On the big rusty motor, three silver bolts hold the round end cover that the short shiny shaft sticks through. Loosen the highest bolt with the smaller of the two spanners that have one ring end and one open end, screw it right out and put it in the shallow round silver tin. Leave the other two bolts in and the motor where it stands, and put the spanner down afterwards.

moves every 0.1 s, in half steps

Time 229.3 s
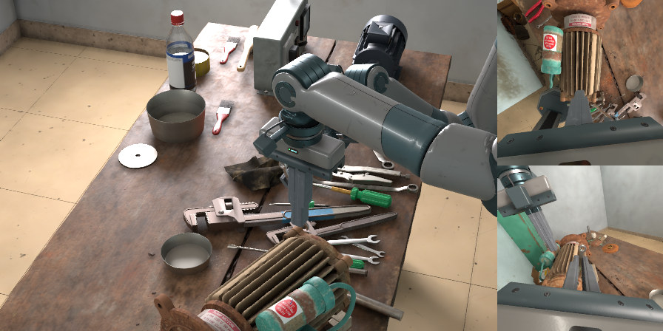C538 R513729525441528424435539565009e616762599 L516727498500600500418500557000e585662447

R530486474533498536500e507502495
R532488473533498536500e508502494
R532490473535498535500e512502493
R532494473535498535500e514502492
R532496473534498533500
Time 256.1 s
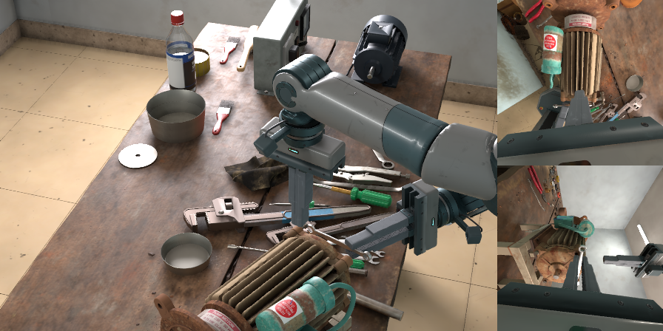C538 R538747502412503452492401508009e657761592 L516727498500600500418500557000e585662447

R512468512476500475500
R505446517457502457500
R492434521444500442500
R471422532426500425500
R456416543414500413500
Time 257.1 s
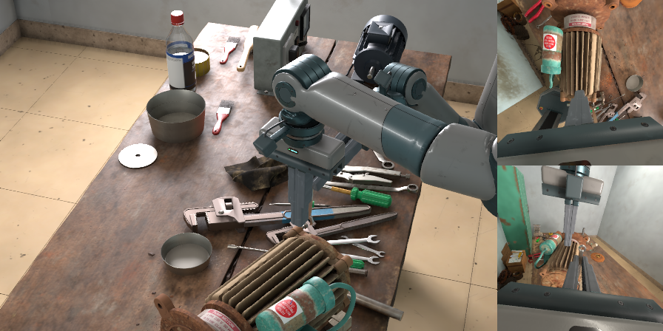C538 R521725520433531432428497570009e621763594 L516727498500600500418500557000e585662447

R422520582400500402500e445490519
R427546578400502400500e469496505
R433566571400502400500e484498487
R446586556400502400500e497502469
R459602542400502400500e505504456
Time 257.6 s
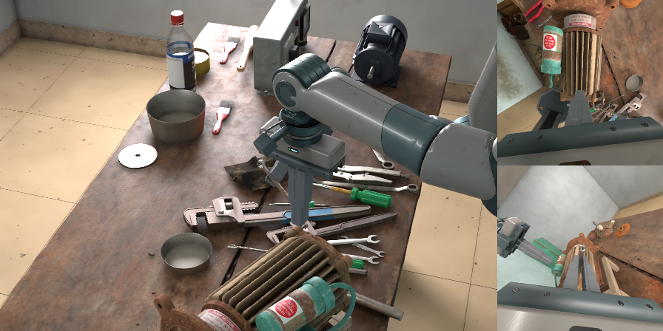C538 R505738536453513413468590531009e614762595 L516727498500600500418500557000e585662447

R480614524400502400500e514506442
R496620506401502397500e521506434
R516620487401502397500e532504423
R531614471401500399500e542502416
R543598459410500408500
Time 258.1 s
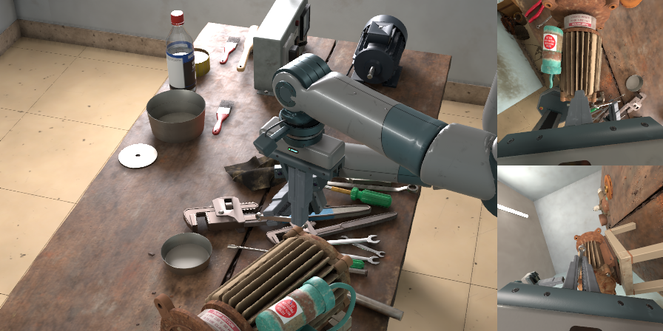C538 R504760537453485413533588467009e620763581 L516727498500600500418500557000e585662447

R548578455421500419500
R543554459439500435500
R537536464452500451500
R522520475472500471500
R509508481487500484500
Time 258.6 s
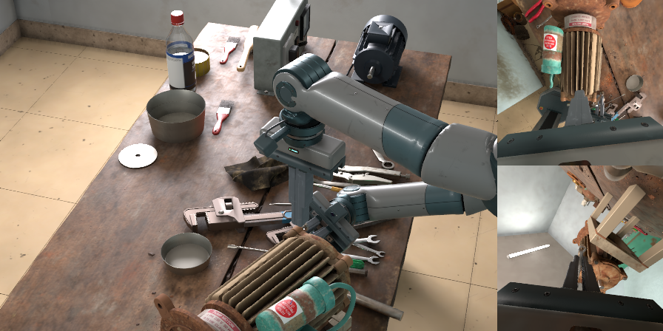C538 R512772529442472423565542436009e631763568 L516727498500600500418500557000e585662447

R499498487
R497496488e493500503
Re492502508
hold
hold
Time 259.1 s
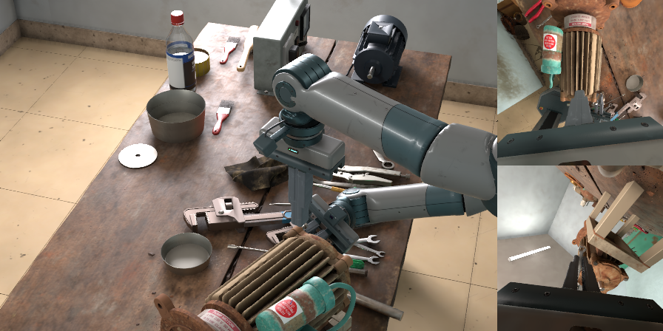C538 R512773527442473423566540436009e631763568 L516727498500600500418500557000e585662448

hold
R505490496498500501500
R507486495
R509482492
R509482492e508502509
R510478489e509502516
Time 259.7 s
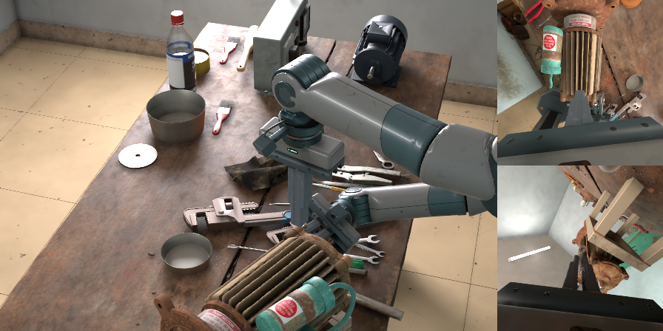C538 R512772527441473424566539436009e632763568 L516727498500600500418500557000e585662447

R508480494501500502500e506502519
R504488500503500503500e499502518
R499486503507498510500
R496484506512498517500
R493480509516498521500
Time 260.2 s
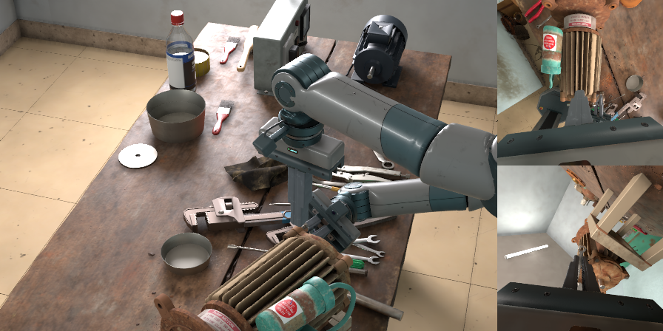C538 R512769526443474422564545438009e633763572 L516727498500600500418500557000e585662447

R490476513523500527500
R487472515528500534500
R485468515531498537500
R485466515532498538500
R487464515534498538500
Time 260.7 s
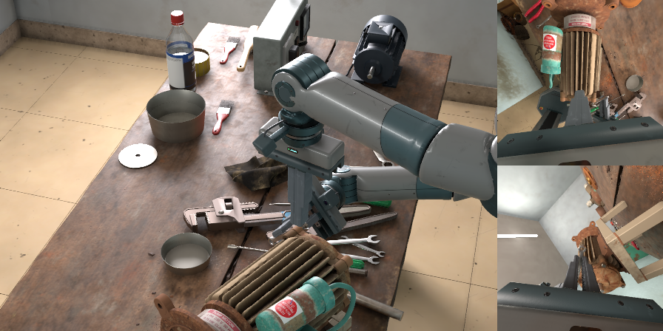C538 R508766530448479417552569450009e628764579 L516727498500600500418500557000e585662447

R489464514534498538500
R491462510531498537500
R493462509532498538500
R494460507531498537500
R496460506534498538500
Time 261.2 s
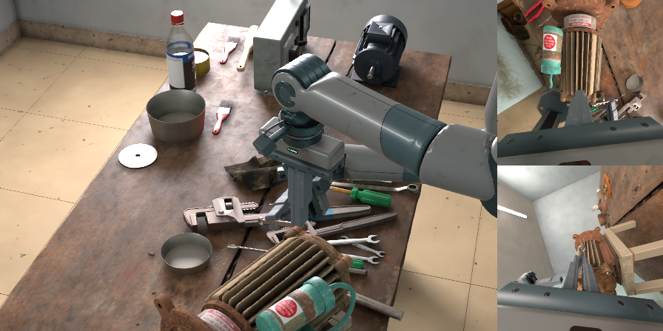C538 R505759533452488413531590470009e623763586 L516727498500600500418500557000e585662447

R499458503534498538500
R501458502534498538500
R502460499533498536500
R504460498533498536500e478496520
R507460495533498536500e479496518
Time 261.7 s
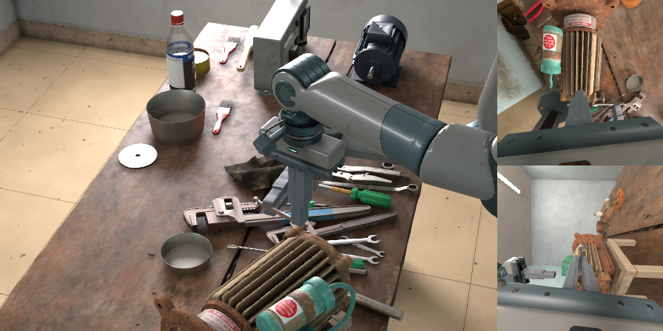C538 R504751535454498411507600494009e620763592 L516727498500600500418500557000e585662447

R508460494533498536500e482496519
R509460492533496536500e483496521
R511460491533496536500
R513462490533496536500
R516464487533498536500
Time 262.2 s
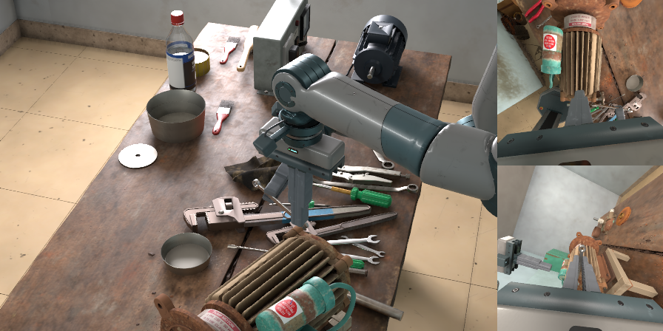C538 R504743534454508412481596519009e617762596 L516727498500600500418500557000e585662447

R518464486533498536500
R520466485535498535500
R521468482535498535500
R521470482534498533500
R522472480534498533500e491498508
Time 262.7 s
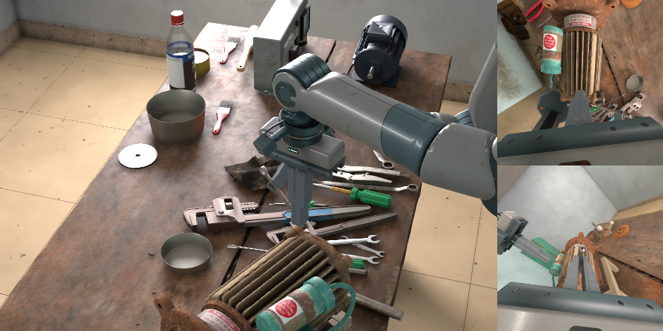C538 R507736532450518415458580542009e617761600 L516727498500600500418500557000e585662447

R524474479534496533500e492498506
R525476478535496535500e493500503
R527478477535498535500
R527480477535498535500
R527482477534498533500
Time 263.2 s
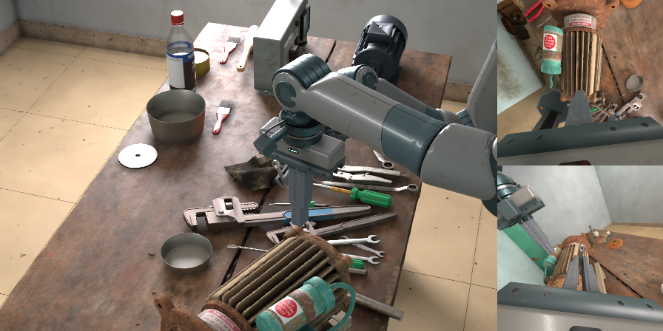C538 R510731528445525420442557558009e616762601 L516727498500600500418500557000e585662447

R528486475534498533500
R528488475534498533500
R530490474535498535500
R530492474535498535500e509502492
R530496474535498535500e512504488
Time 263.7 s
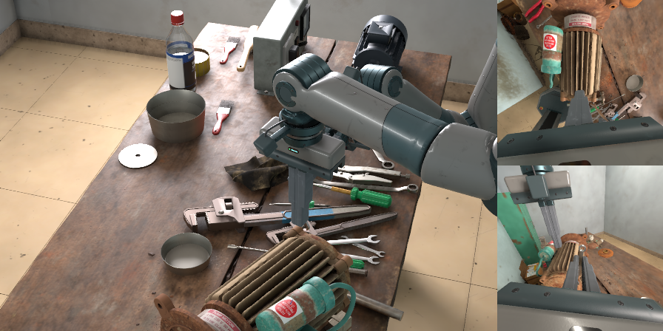C538 R515728523438529427431525568009e618762600 L516727498500600500418500557000e585662447

R530498474534498533500e514504487
R530500474534498533500e518502490
R530504474534498533500
R528506475534498533500
R528508475537500534500
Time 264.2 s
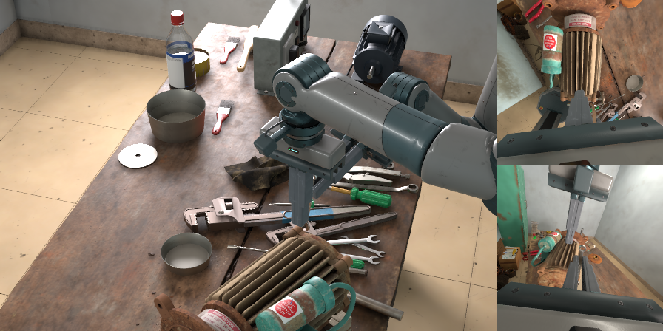C538 R522728517430529435429486569009e623763598 L516727498500600500418500557000e585662448

R528510475537500534500
R528514475537500534500
R527516477534498533500
R525518478534498533500
R524520481536498532500
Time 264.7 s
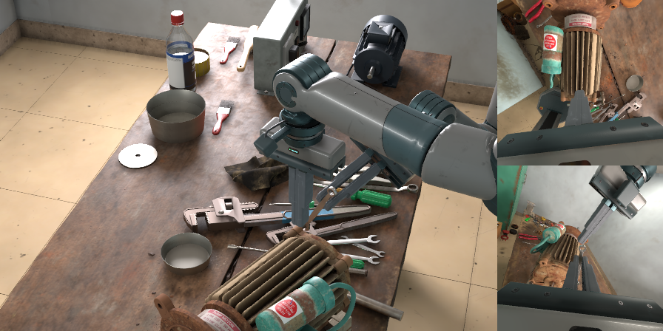C538 R527730512423525442438452562009e631763596 L516727498500600500418500557000e585662448

R524522481537500534500
R522524481537500534500
R521526482537500534500
R520528485537500534500
R518528486534500533500
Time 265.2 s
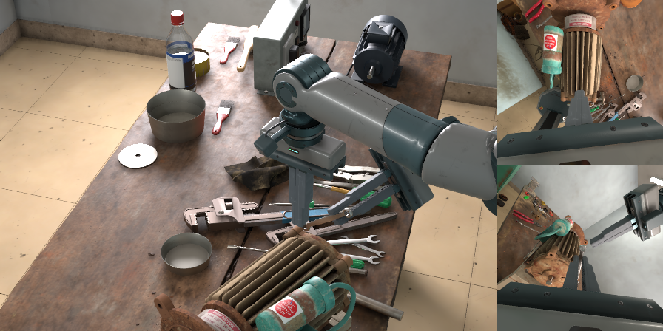C538 R531735508417519447454424546009e639763597 L516727498500600500418500557000e585662448

R517530488534500533500
R515532489536500532500
R513534490537500534500
R510534493537502534500
R508534494535502535500
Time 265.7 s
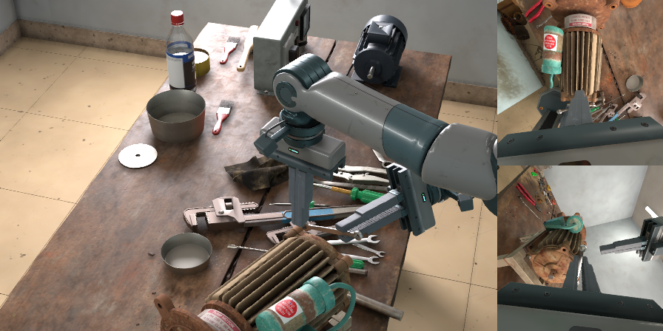C538 R534742505413510451476406524009e648762597 L516727498500600500418500557000e585662448

R507534497534502533500
R504532500531500530500
R503528501529500527500
R501522502522502521500
R501514502515502513500
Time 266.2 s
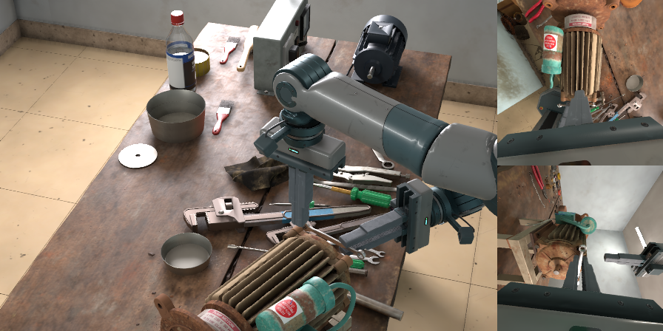C538 R535748504412501452497400504009e655761595 L516727498500600500418500557000e585662448

R501500502503502501500
R503490501492502491500
R507486497488500488500
R510488493489500490500
R515492489
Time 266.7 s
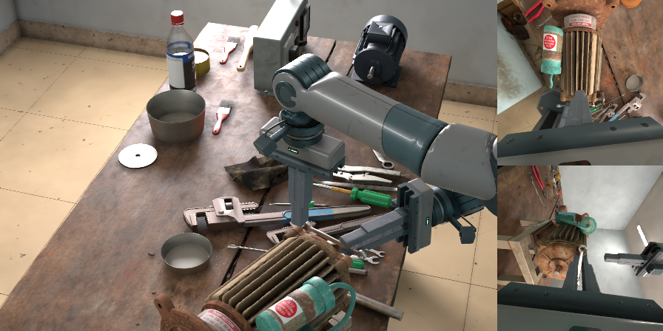C538 R536748504412503453493400506009e655761595 L516727498500600500418500557000e585662448

R518494486
R514498487
R509498492
hold
hold
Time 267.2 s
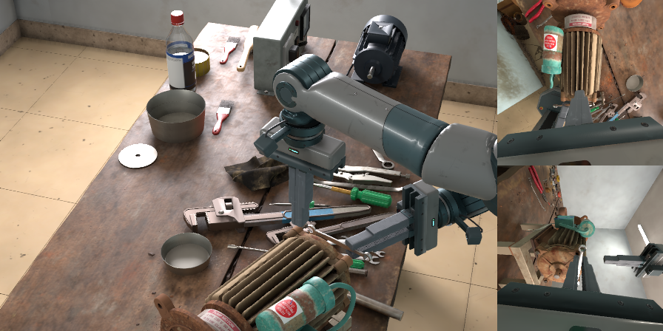C538 R538747502412503453492401508009e657761593 L516727498500600500418500557000e585662448

hold
R509484505489500490500
R511468510476500475500
R505446517457502457500
R490430522443502444500
R472418532427500427500
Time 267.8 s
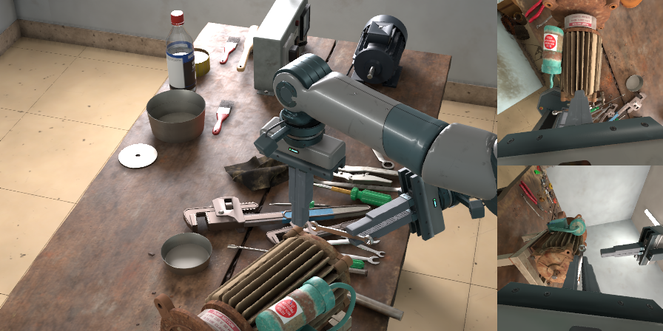C538 R538742504413510452477406523009e652762595 L516727498500600500418500557000e585662448

R459414542417498414500
R447420554409498407500
R438430564406498405500e361502491
R431452572406498404500e374496507
R425470578406498404500e393490520
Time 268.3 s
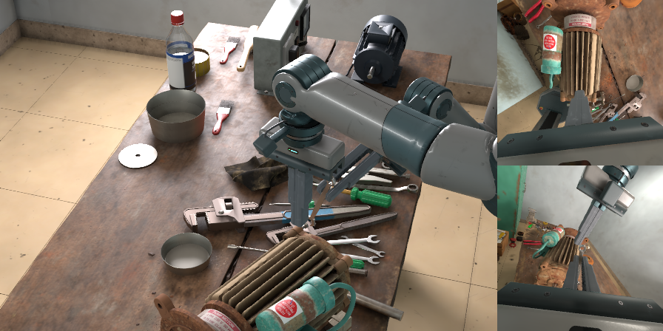C538 R525726516428530437431476568009e625763594 L516727498500600500418500557000e585662448

R424494581403500403500e420488526
R422518582402500401500e446490521
R425544578400502400500e471496508
R433564571400502400500e485498491
R445584559400502400500e499504472
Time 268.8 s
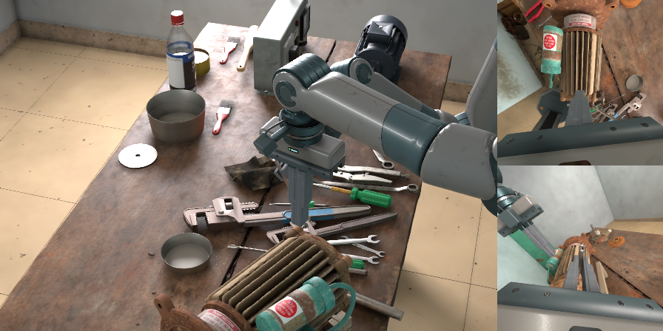C538 R508731533449522417449570550009e614762598 L516727498500600500418500557000e585662447

R460600544400502400500e507504456
R476614526400502400500e515506443
R493620509401502399500e521506432
R513620490401502399500
R529616472401502399500
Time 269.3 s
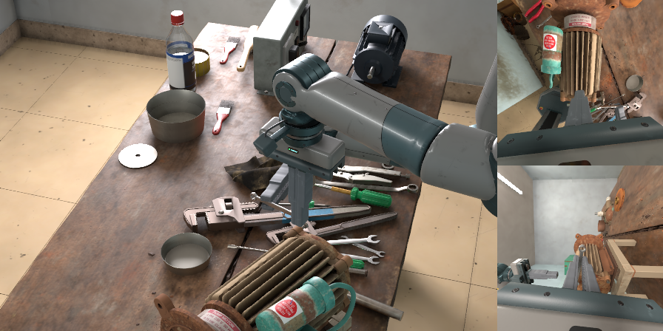C538 R503755538455492411518597482009e618763586 L516727498500600500418500557000e585662447

R542600460409500407500
R546580456420500417500
R545556458436500434500
R539538464452500449500
R526520474469500468500
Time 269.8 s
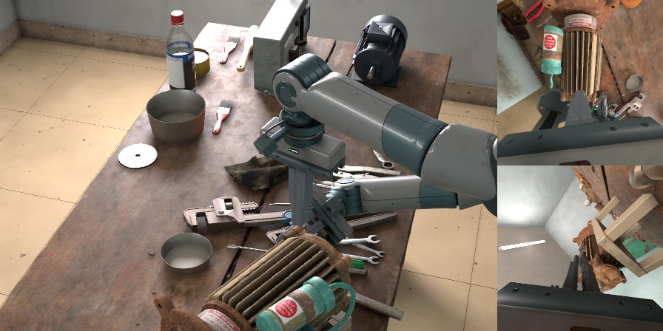C538 R511771530444473422562549439009e630763571 L516727498500600500418500557000e585662447

R509508481
R499500487
R495496489
hold
R500496496
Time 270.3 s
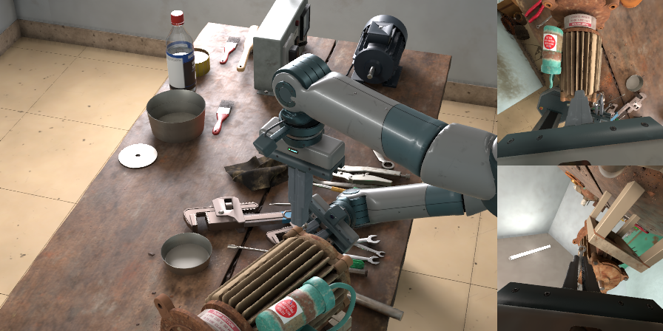C538 R512773527442472424565540436009e631763568 L516727498500600500418500557000e585662448

R502496499500500500500
hold
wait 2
R505494496
R508488494e506502504
R511484491e511502510
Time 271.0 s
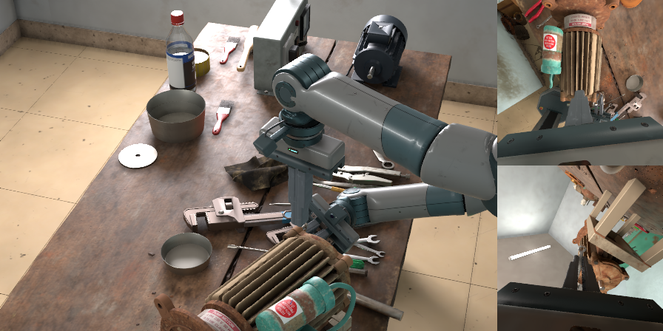C538 R512772527442472424565540436009e631763568 L516727498500600500418500557000e585662447

R511482491e511502515
R509482492
R508486494
R504488498503500503500
R499488503506498508500
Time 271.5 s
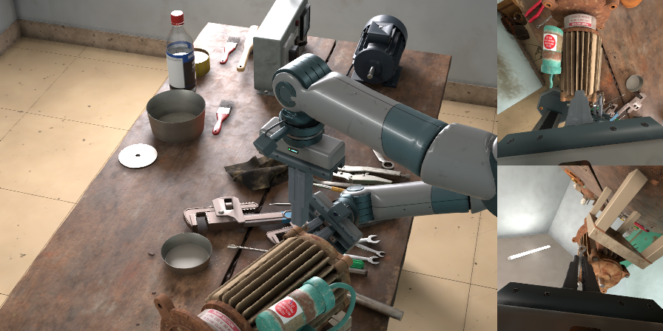C538 R513770526442473423565541436009e634763570 L516727498500600500418500557000e585662447

R494486507513498516500
R491482510518498521500
R489478514523500527500
R485474515527500532500
R485470515530500535500
